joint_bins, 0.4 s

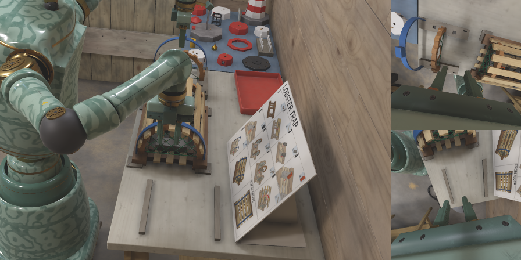R joints 122 60 -93 109 -120 125 -83, 476 -296 231, 0 -1 -100, 100 0 0, 29. L joints 129 57 -103 109 -113 116 13, 480 285 221, -1 1 -100, 0 -100 -1, 40. Torso joints 227. Base. Camera 506 -1212 956, 3 80 -60, 100 3 9

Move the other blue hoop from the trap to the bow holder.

128 128 128 128 128 128 128 70 116 80 144 125 139 117 179 93 128 128 128 128
